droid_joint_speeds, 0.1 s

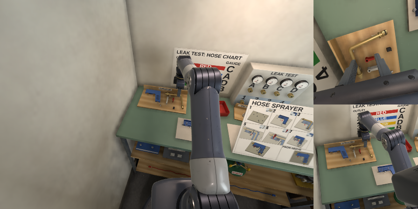R joints -1 63 41 0 77 -78, 688 16 915, -1 0 -100, -98 18 1, 44. Torso joints 503. Base. Camera 21 155 1527, 67 1 -74, 2 -100 0

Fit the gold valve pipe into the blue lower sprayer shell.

[-0.07, 0.62, -1.02, 0.00, 0.39, 0.07, 0.60, 0.001, 0.000, 0.000, 0.00]
